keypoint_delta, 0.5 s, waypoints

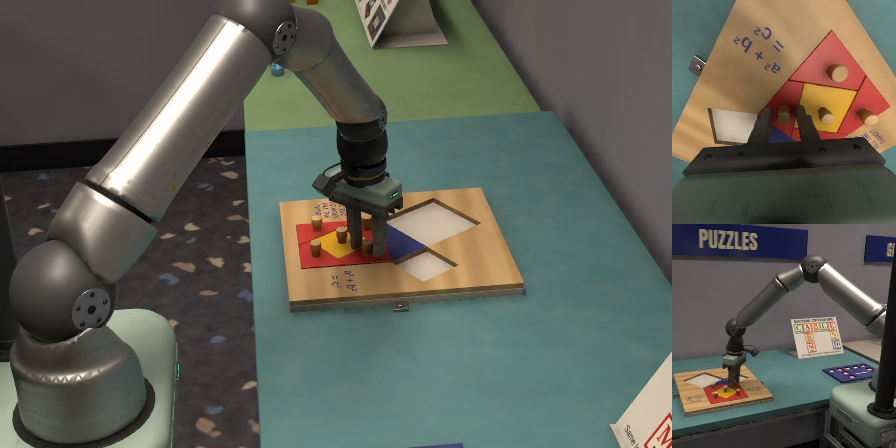R 20 884 1531, 3 100 3, -78 0 63, 34. Base. Camera 913, -2 48 88, 100 3 0

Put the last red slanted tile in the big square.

R500486500505499496495499504 B500500500
